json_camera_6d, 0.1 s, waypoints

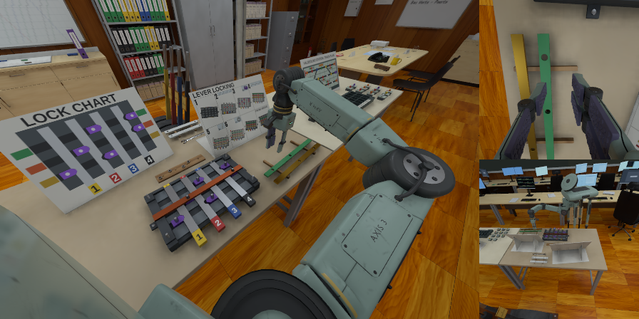R 143 -56 644, -1 73 68, -68 -50 54, 35. Base. Camera 515, 0 -73 -68
{"arm": {"position": [0.143, -0.056, 0.644], "rotation": [-0.735, 0.456, -0.501, -0.678, -0.504, 0.536], "gripper": 0.035}, "base": [0.000, 0.000, 0.000]}

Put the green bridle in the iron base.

{"arm": {"position": [0.215, -0.077, 0.680], "rotation": [-0.765, 0.443, -0.468, -0.644, -0.524, 0.557], "gripper": 0.035}, "base": [0.000, 0.000, 0.000]}
